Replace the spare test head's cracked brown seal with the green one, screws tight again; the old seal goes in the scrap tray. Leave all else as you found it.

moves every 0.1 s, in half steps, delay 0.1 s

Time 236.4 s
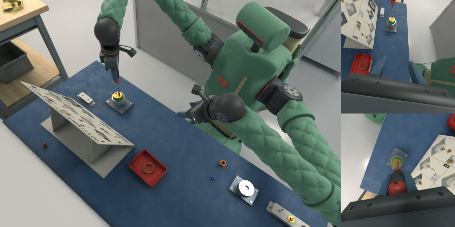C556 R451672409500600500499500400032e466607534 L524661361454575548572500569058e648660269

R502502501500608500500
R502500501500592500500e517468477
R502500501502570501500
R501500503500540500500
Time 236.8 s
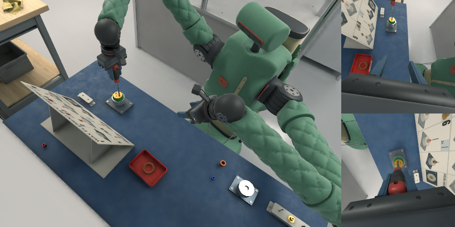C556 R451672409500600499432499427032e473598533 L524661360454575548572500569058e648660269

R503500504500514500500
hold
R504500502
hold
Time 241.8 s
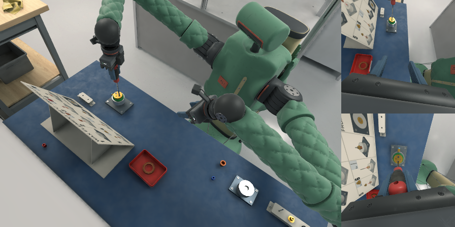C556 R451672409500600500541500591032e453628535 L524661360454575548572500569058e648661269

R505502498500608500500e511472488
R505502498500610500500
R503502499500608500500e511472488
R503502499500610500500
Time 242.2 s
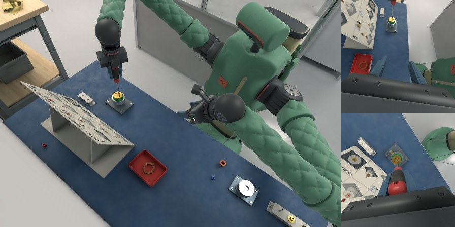C556 R451672409499600500594501533032e456622535 L524661361454575548572500569058e648661269

R503502499500606500500
R503502499500604500500e517468486
R502502501500600500500e506484489
R502502501500602500500
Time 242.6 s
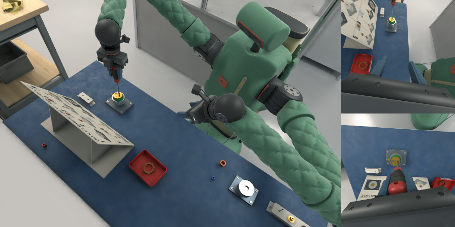C556 R451672409500600500590500456032e461615535 L524661360454575548573500569058e648660269

R502502501500608500500e515470485
R504502502500610500500
R504502502500610500500
R504502502500610500500
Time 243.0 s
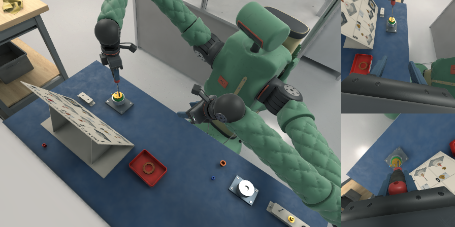C556 R451672409500600500534500406032e465609535 L524661360454575548573500569058e648660269

R503502499500610500500e530452475
R503502499501610498500
R502502501501604498500e529456473
R504502502500586500500e505488482
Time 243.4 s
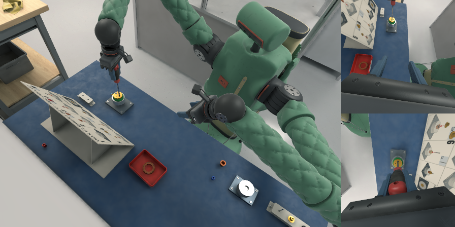C556 R451672409500600499456499410032e472599533 L524661360454575548572500569058e648660269

R504502502502558501500e482516490
R501502503501530498500
hold
hold
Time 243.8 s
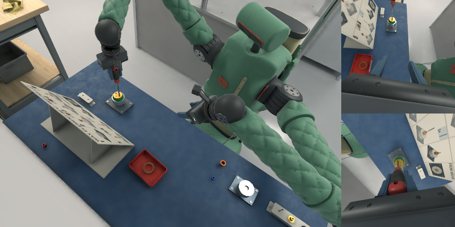C556 R451673409500600500420500440032e473598532 L524661360454575548572500569058e648661269

hold
R503494499
R503490499502492501500
R503488499500454500500e474522490
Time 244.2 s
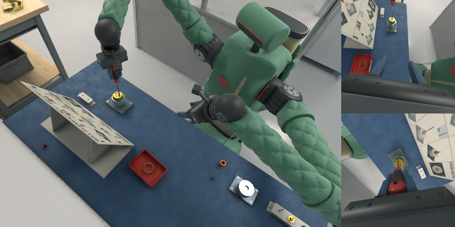C556 R451672409500600500420500440032e473598533 L524661360454575548572500569058e648661269

R504492500500414500500e458544497
R504498502500394500500e454552497
R504498502500390500500
R504496502500390500500
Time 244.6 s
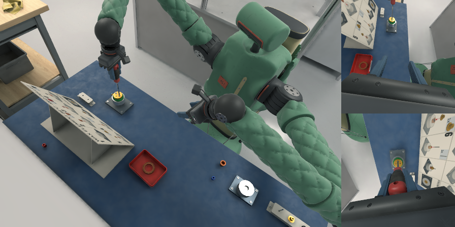C556 R451671408500600500462500408032e467606534 L524661360454575548572500569058e648660269

R506496501500390500500e464542491
R506496501500390500500
R504498502500390500500e469540490
R504498502502390501500
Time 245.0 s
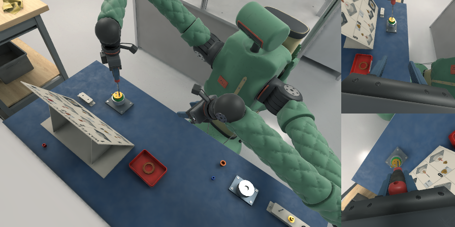C556 R452671409500600500541500409032e461615535 L524661360454575548572500569058e648660269

R503498504502392501500e475534488
R504496502500388500500
R501496503500392500500e476532489
R501496503500390500500
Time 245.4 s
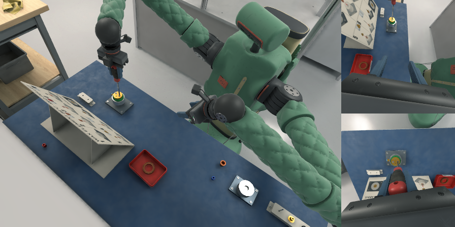C556 R452671409500600500594500467032e456622536 L524661360454575548572500569058e648660269

R502498501500390500500e477532487
R502498501500390500500
R502498501502390501500
R502496501500388500500e483524486
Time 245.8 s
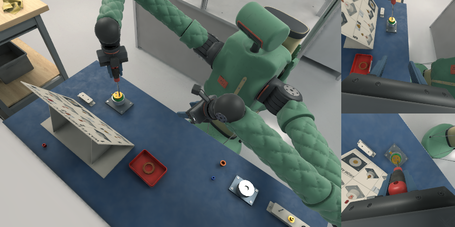C556 R451672409500600500589500546032e452629535 L524661360454575548572500569058e648660269

R502496501500390500500
R500496500500390500500e483526486
R501496498499388502500
R501496498500388500500e483524486
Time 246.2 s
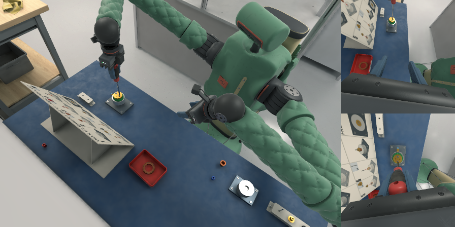C556 R451671409500600500527500596032e450634535 L524661361454575548572500569058e648660269

R503496499500390500500
R503498499500390500500
R503498499500398500500e487520486
R503496499500434500500
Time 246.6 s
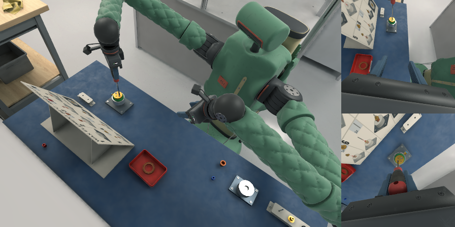C556 R451672409500600500448500586032e447638534 L524661361454575548572500569058e648660269

R503496499500474500500
hold
R503496499
hold
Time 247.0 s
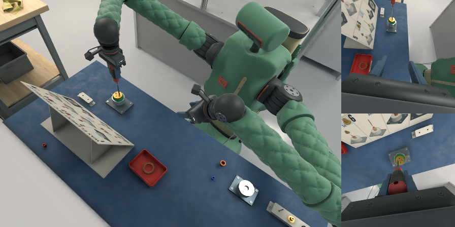C556 R451671409500600500425500566032e447639533 L524661361454575548572500569058e648660269

R503500499
R503504499e501490494
R503504499e505484496
R502502501500506500500e506482494
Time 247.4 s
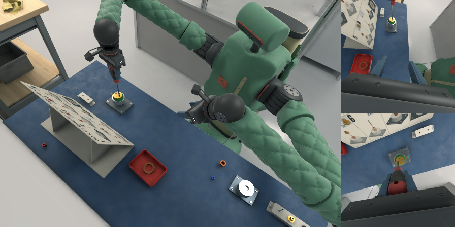C556 R450672409500600500425500567032e447639533 L524661361454575548572500569058e648660269

R504504502500534500500e503488495
R504504502500564500500
R504502502500580500500
R504502502500584500500e504486493
